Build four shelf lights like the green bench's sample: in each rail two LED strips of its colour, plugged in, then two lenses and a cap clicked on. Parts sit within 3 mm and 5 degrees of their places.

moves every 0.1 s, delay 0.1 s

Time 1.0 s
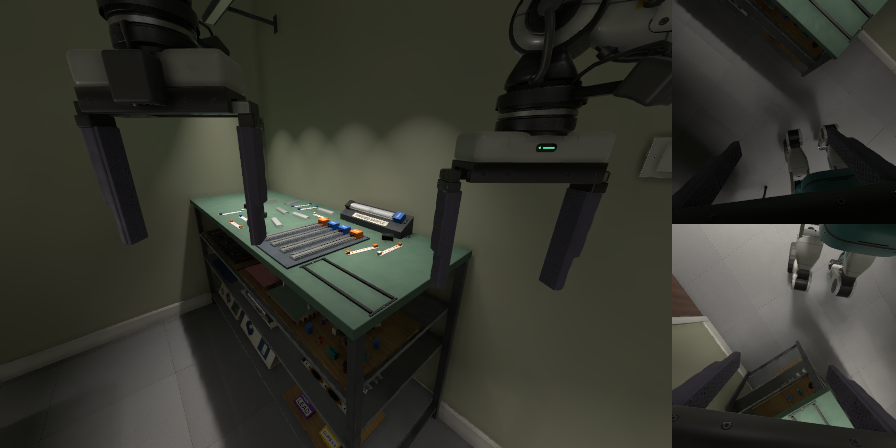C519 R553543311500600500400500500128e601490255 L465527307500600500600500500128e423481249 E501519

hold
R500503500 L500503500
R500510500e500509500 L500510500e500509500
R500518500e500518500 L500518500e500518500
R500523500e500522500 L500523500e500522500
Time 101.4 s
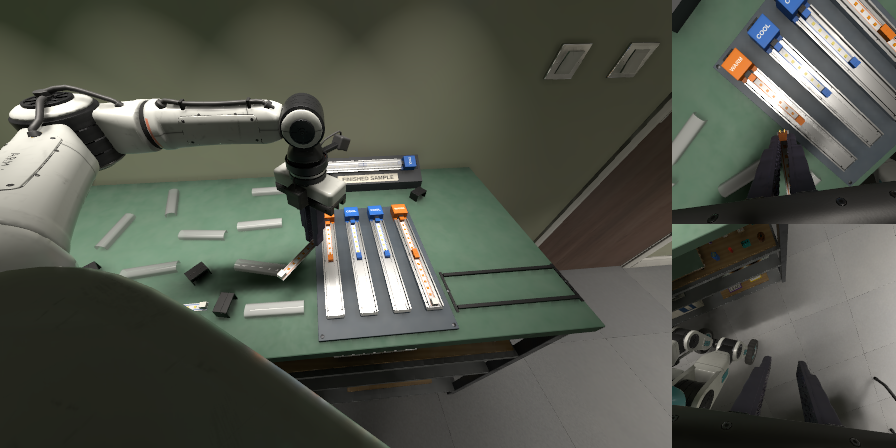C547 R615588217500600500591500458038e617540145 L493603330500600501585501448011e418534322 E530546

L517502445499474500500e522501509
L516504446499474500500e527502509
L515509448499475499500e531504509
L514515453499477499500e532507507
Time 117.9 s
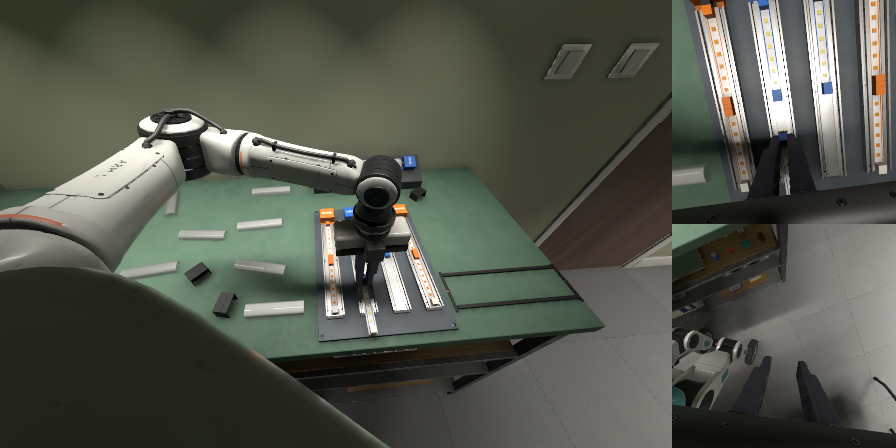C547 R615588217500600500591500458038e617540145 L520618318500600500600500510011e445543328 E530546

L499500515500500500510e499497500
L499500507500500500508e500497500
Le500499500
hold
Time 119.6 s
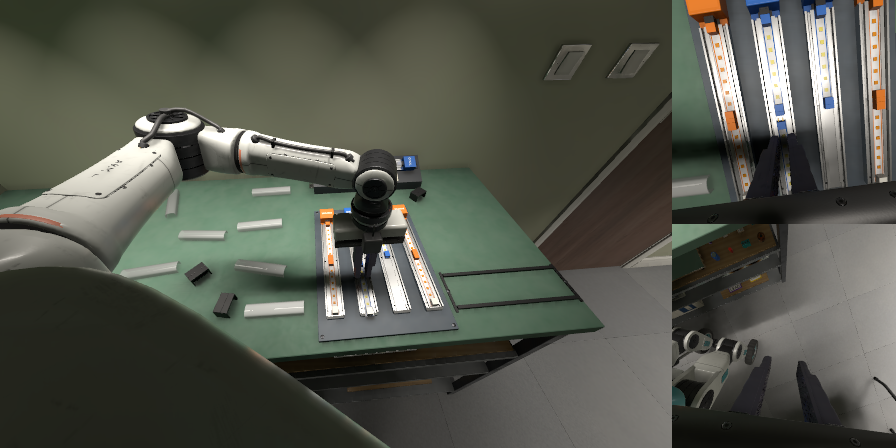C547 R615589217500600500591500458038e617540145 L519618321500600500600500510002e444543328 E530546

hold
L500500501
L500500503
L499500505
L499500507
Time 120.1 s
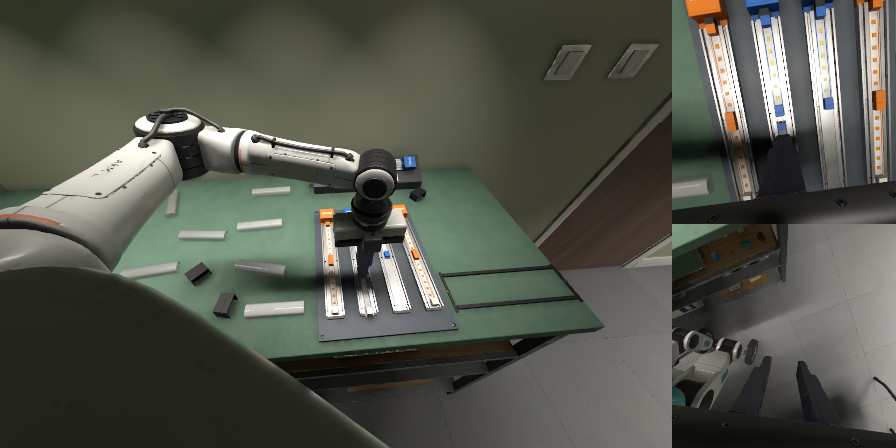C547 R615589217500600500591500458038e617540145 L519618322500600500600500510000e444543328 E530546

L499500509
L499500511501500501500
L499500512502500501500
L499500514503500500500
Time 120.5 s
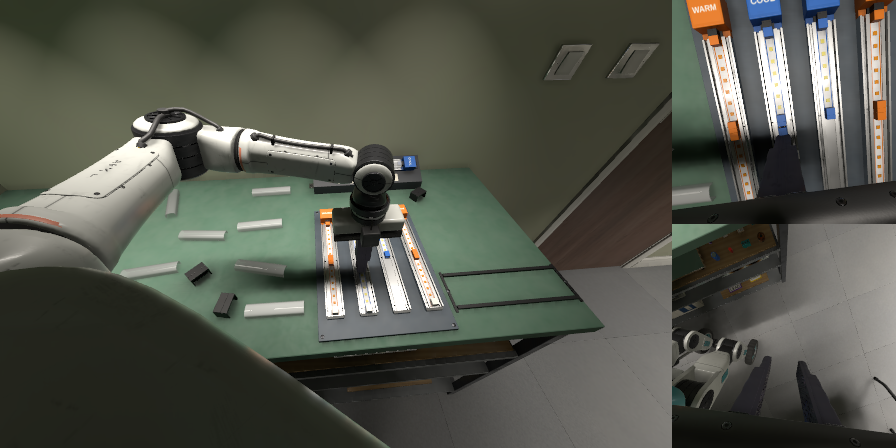C547 R615589217500600500591500458038e617540145 L519618325500600500600500510000e444543328 E530546

L499500520505500500500
L499500524506499500500
L498500526
L498500527
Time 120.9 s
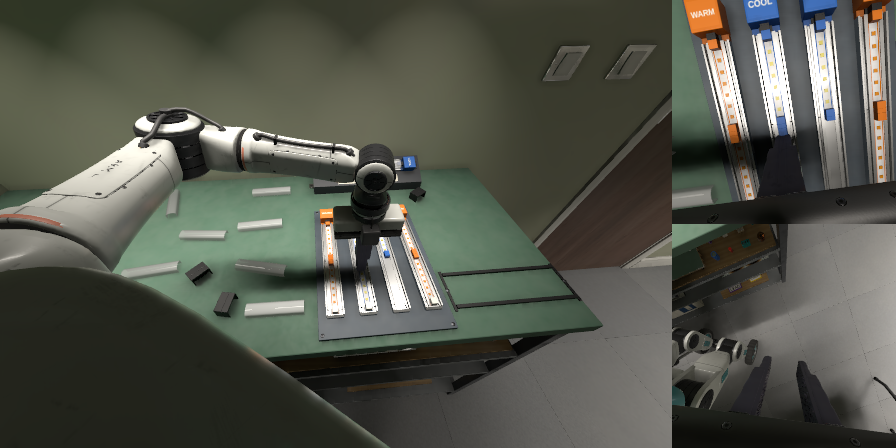C546 R615589218500600500591500458038e617540146 L519618327499600500600501508000e445543329 E530546

L498500527507498500500
hold
hold
L499500513505498499500
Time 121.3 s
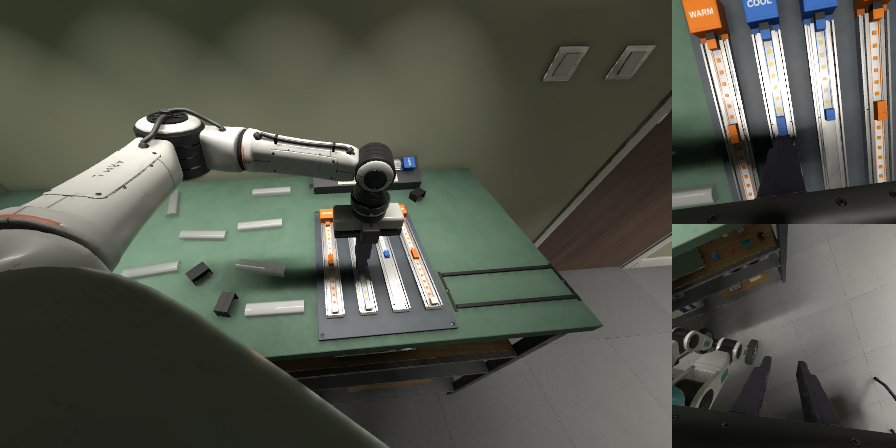C546 R615589218500600500591500458038e617541146 L519618327499600499600501508000e444543329 E530546

L500499502502498499500e497497500
L499492499e499491501
L495485498502500500521e495489501
Re500499500 L478480493500500500500e477491498
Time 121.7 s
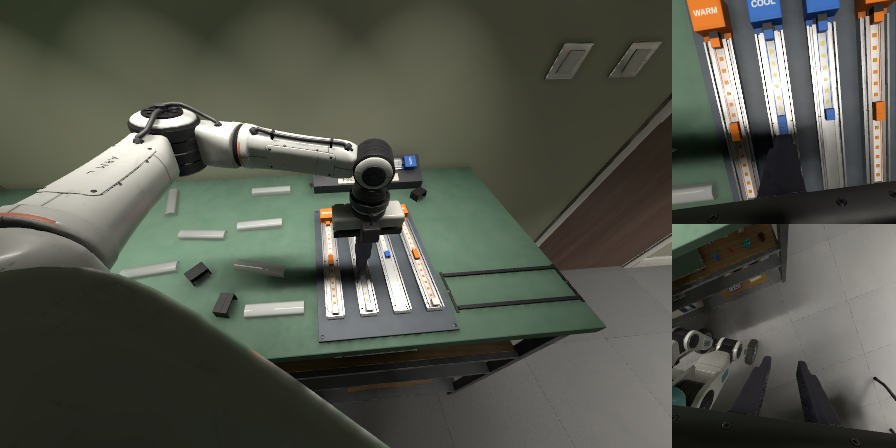C547 R615588217500600500591500458038e617540144 L518615325500600499600500510000e444540328 E530546

L460480487497500500500
L447488484495500500500
L442496481493500500500
L441499480493500500500
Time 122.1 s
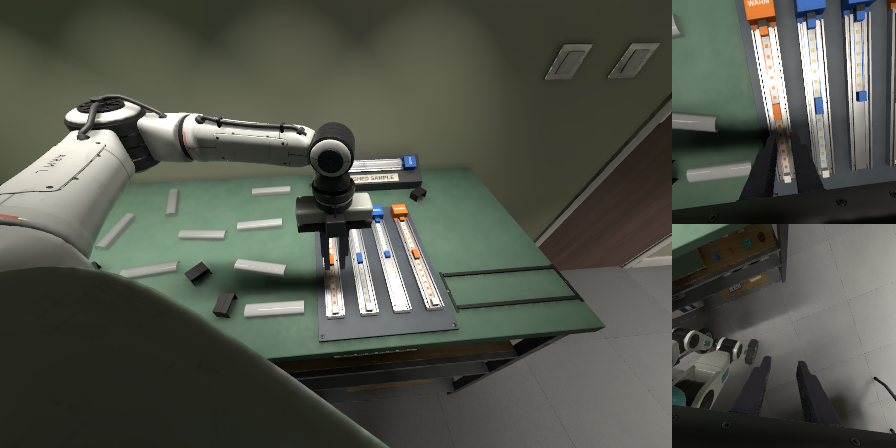C547 R615588217500600500591500458038e617540145 L500609319501600494600500510021e428538325 E530546

L440499479493500500500
L440499479493500500500
L440500480493500500500
L439500480492501500500
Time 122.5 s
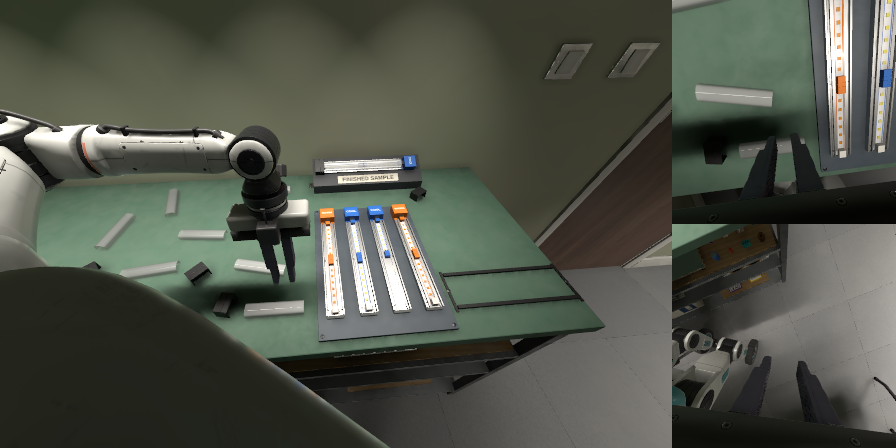C547 R615588217500600500591500458038e617540145 L474608310502599484600499510021e402538311 E530546

L439500480492501500500
L440500480493500500500
L440500480493500501500
L440499480493500501500e475494442
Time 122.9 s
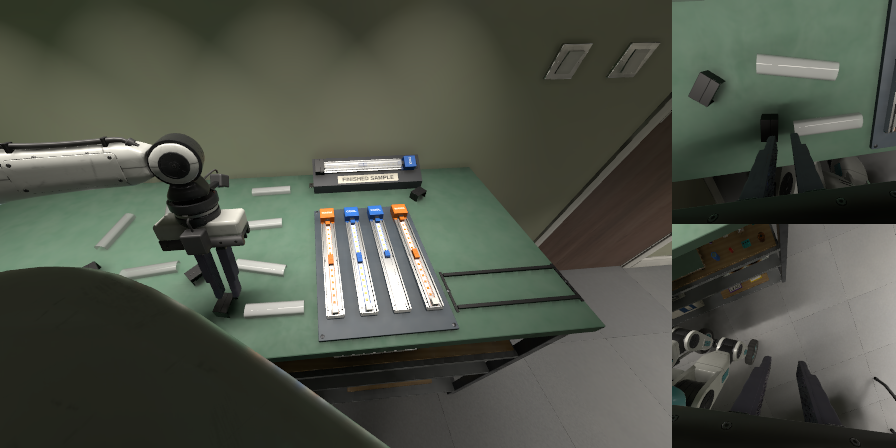C547 R615588217500600500591500458038e617540145 L448608302503597474600499510021e381535287 E530546

L440499481493500500500e483497444
L440499481493500500500e487495445
L440500481493501500500e493494453
L440501481493501501500
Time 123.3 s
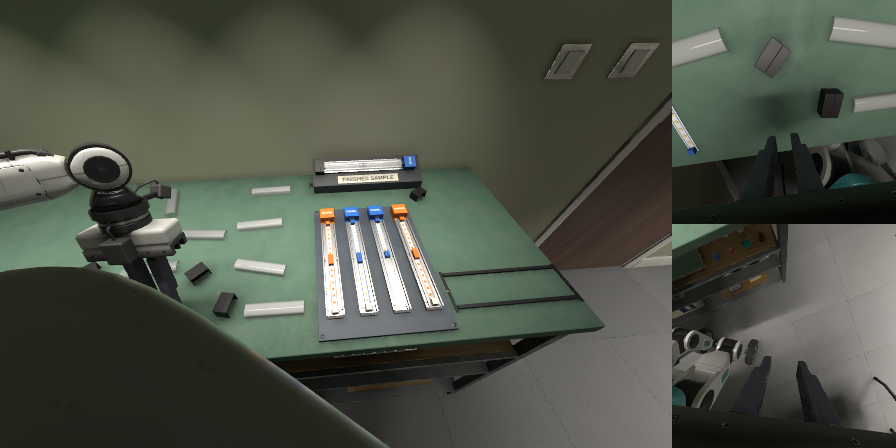C547 R615588217500600500591500458038e617540145 L422608293504593465600499510021e373533261 E530546

L439502481493500501500
L439504481493500501500
L442506482494500500500
L450507484495501501500e502487490
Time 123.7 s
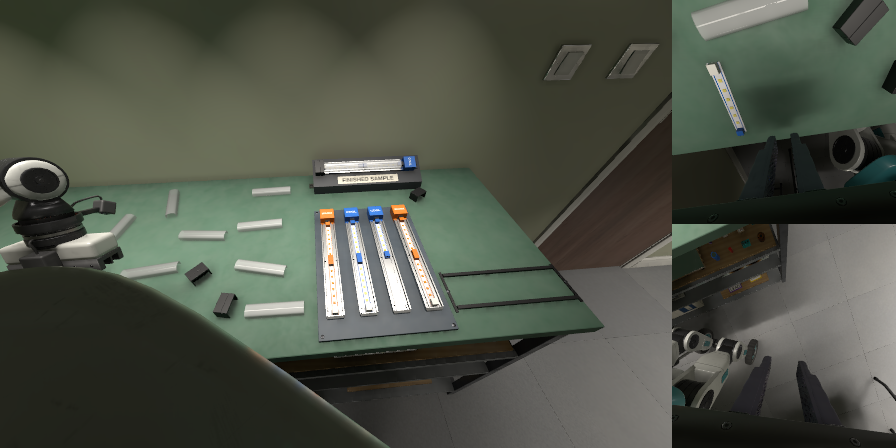C547 R615589217500600500591500458038e617540145 L396610284505589455600499510021e373529246 E530546

L460507488496501501500e502488498
L474506493497500501500
L485504496
L493502498
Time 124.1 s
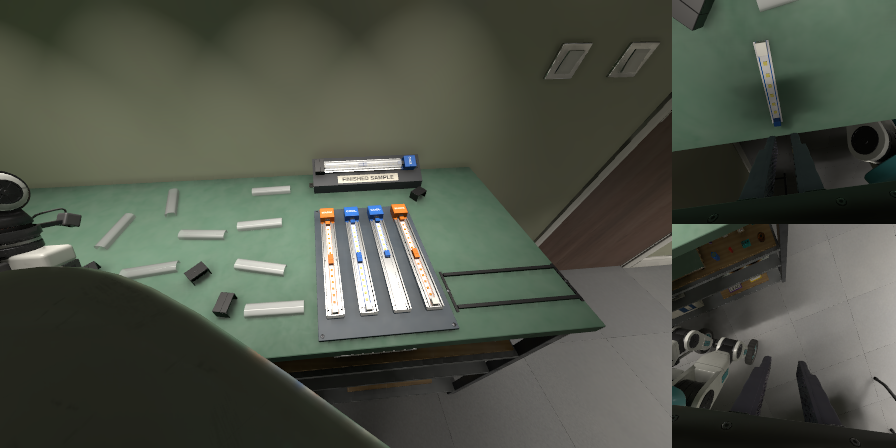C547 R615588217500600500591500458038e617540145 L381612279505587450600499510021e373524243 E530546

hold
hold
hold
L500501501502501500500
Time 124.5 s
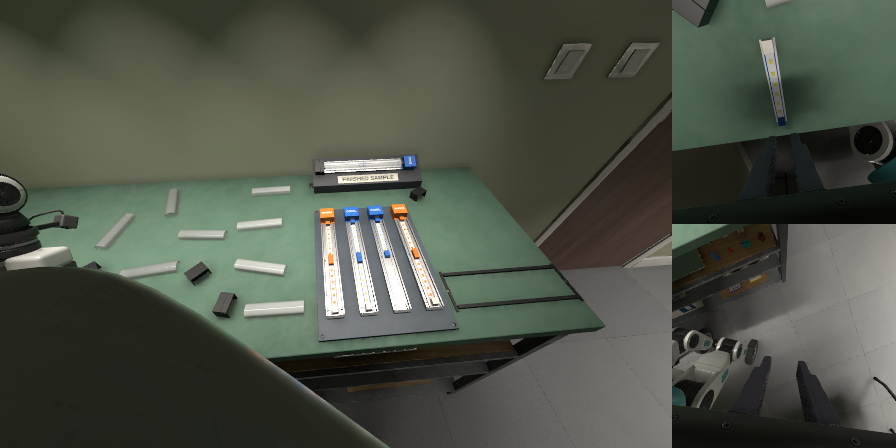C547 R615588217500600500591500458038e617540145 L380612279505587450600500510021e373524243 E530546

L500503500505501500500
L500506499509500501500
L500509499512499501500
L500513500510500501500
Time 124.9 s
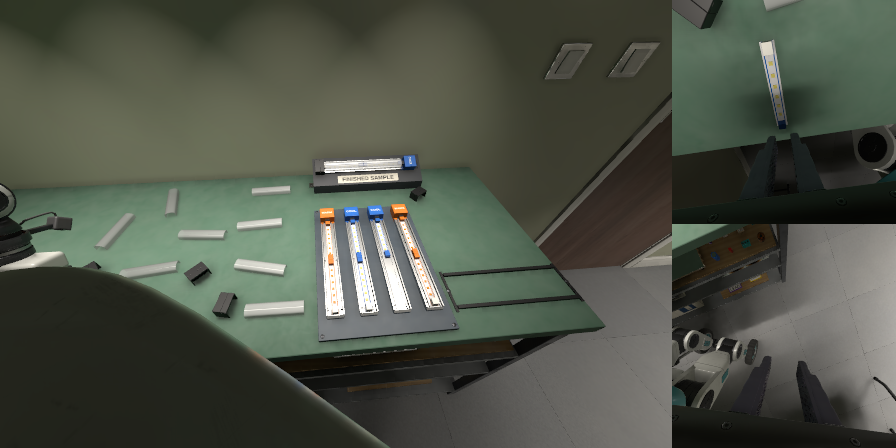C547 R615588217500600500591500458038e617540145 L380614279504591459600500509021e374524238 E530546

L499515500505500501500
L499512500502500500500
L500508500
L500505500
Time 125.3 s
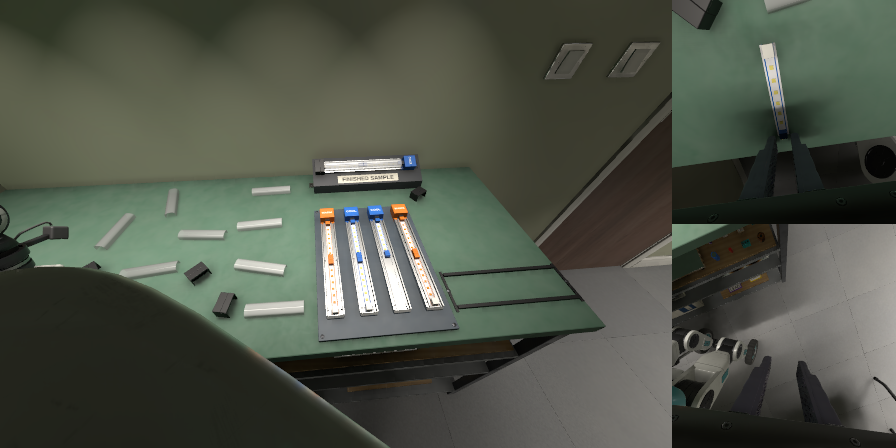C547 R615588217500600500591500458038e617540145 L380619278503594466600500509021e375524233 E530546

L500503501
hold
hold
L500500499500500500479
hold
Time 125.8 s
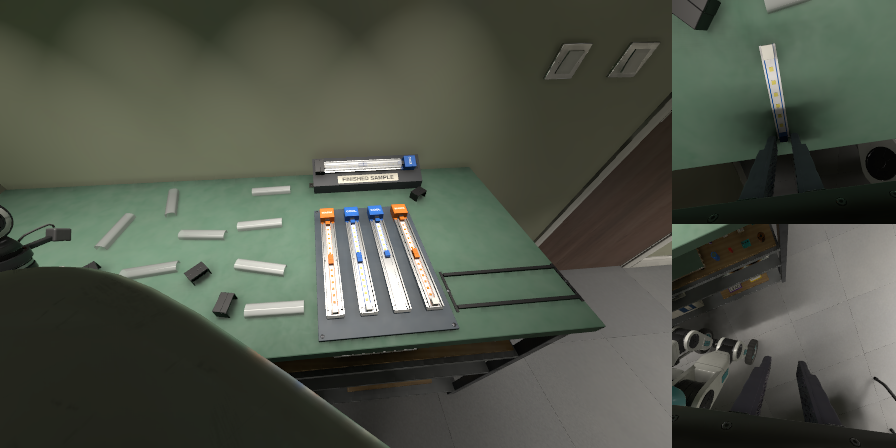C547 R615588217500600500591500458038e617540145 L380620279503594466600500509021e375525234 E530546

hold
hold
hold
hold
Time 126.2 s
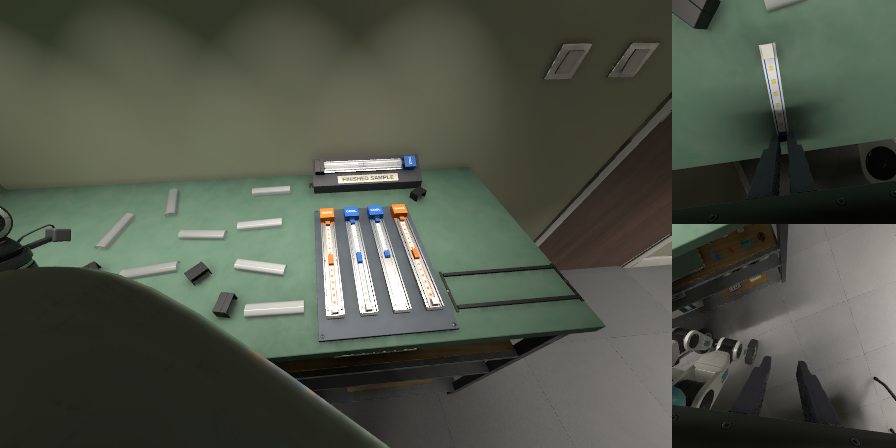C547 R615588217500600500591500458038e617540145 L380620278503594466600500509011e375525233 E530546

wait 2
L500492500e501501496
L501483501
L505472503500503500500
L512465506499507500500
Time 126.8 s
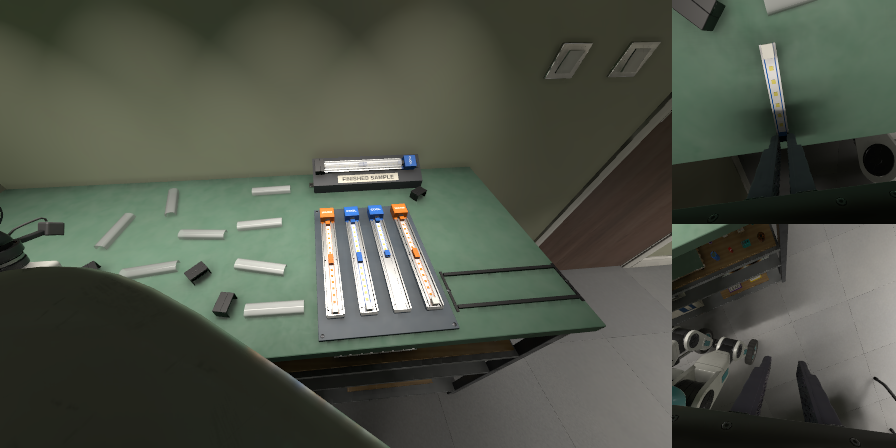C547 R615588217500600500591500458038e617540145 L380615279503594466600500508011e375524232 E530546

L524467512499515500500e498495509
L536474518500523500500
L544484523500528500500
L548493525499530499500
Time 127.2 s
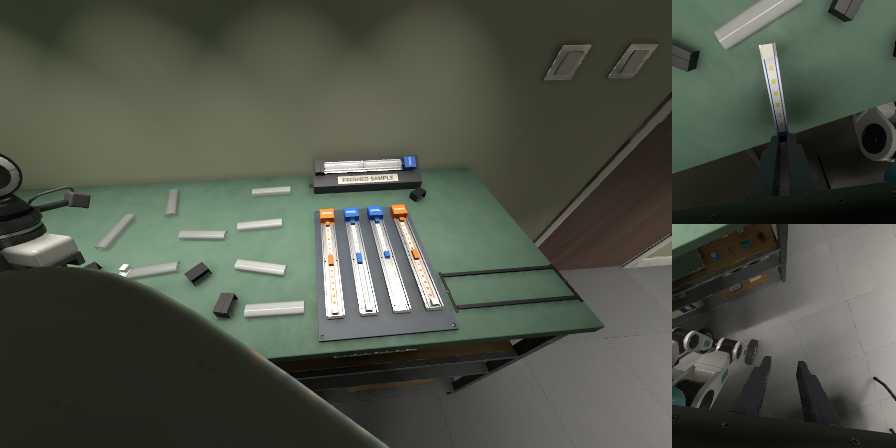C547 R615589217500600500591500458038e617540145 L392603285493594467598501481011e375522236 E530546

L549498526499531499500e496511556
L550500526500531499500e502516563
L550501527500531499500e507518566
L550501527500531499500
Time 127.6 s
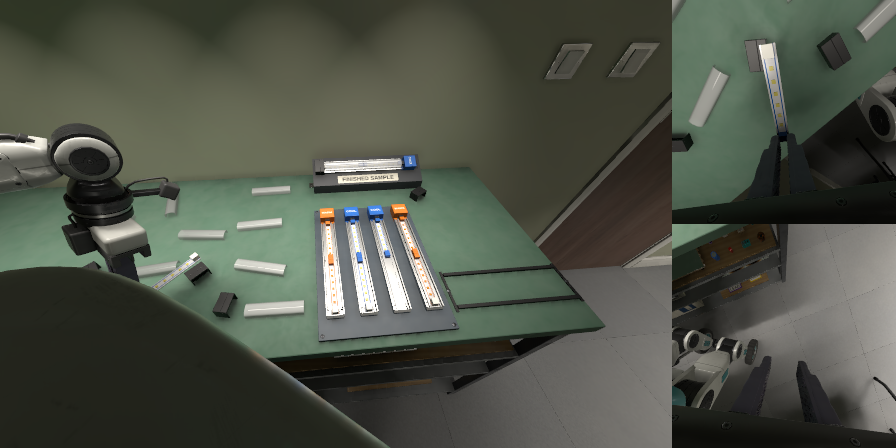C547 R615588217500600500591500458038e617540145 L414601297478594473579500438011e373526260 E530546

L550501527500531500500
L551500526500531500500
L553500524500532499500
L554500520500532499500
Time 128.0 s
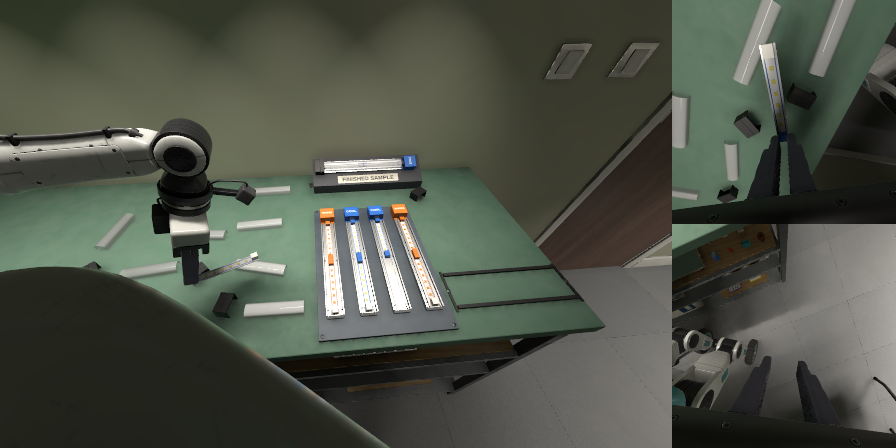C547 R615588217500600500591500458038e617540145 L436601309468594485541500409011e384535291 E530546

L555500514500532499500e549515549
L557501508500532499500e554505544
L558501502500532499500e557491539
L559500497500531499500e560480534
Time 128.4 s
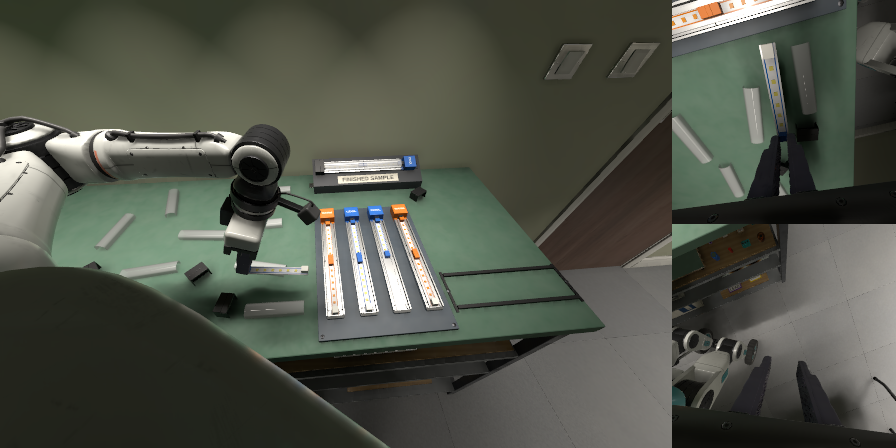C547 R615588217500600500591500458038e617540145 L460602314465594502493499400011e405541314 E530546

L559500491500530499500e564472526
Re500499500 L558500488500530499500e564469519
L557499487500530499500e564478511
L558500486499530499500e561483505
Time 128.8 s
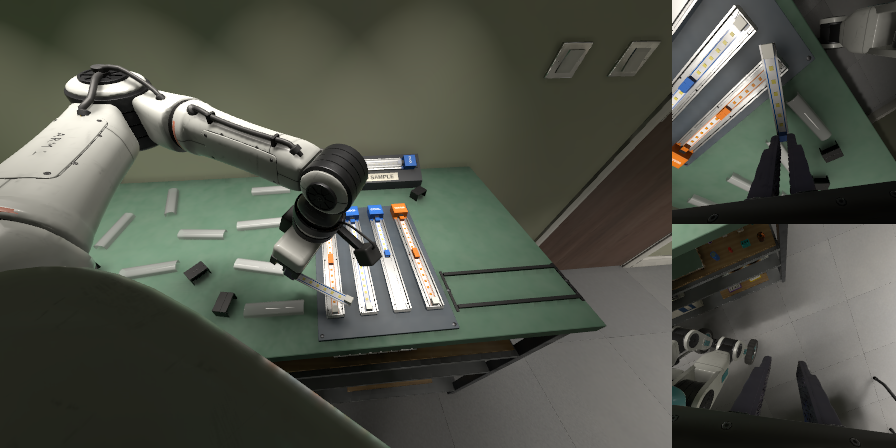C547 R615588217500600500591500458038e617541145 L486601311470594518449500414011e434530326 E530546

L559501486499530499500e558483499
L560500486499530499500e556489494
L560501486500531499500e552497491
L559503486500530499500e547501489
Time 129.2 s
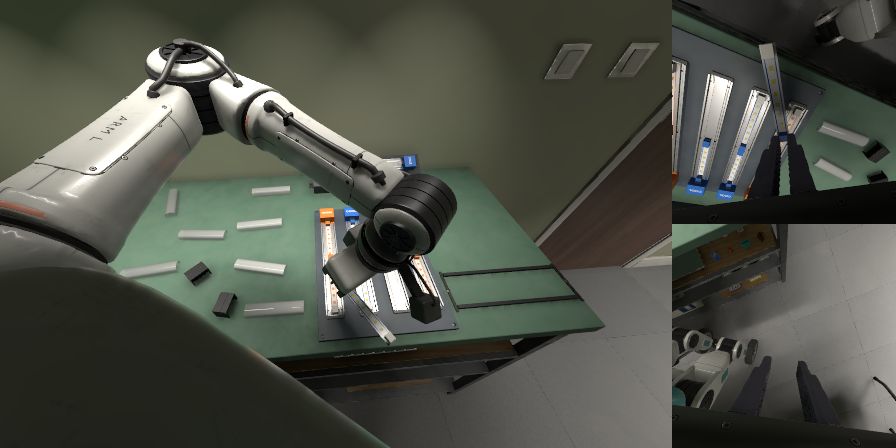C547 R615588217500600500591500458038e617540145 L512602305480594529416499445011e461523327 E530546

L558507486499529498500e542505487
L554513486499527498500e535508488
L538520490499520499500
L521523495499511499500
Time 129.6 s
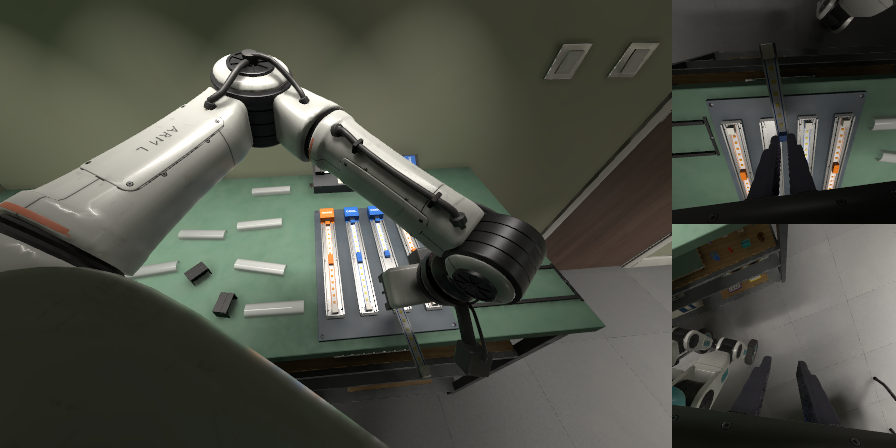C547 R615588217500600500591500458038e617540145 L535606299494594534401499484011e480525321 E530546

L509519498
L502511499500501499500
L500505500
hold
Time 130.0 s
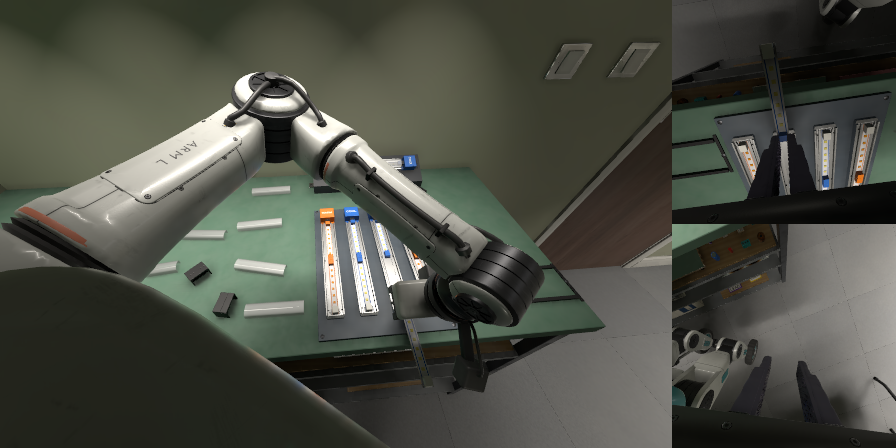C547 R615588217500600500591500458038e617540145 L539613298496594534400500491011e484529320 E530546

hold
hold
L499504501
L499507502
L500507502
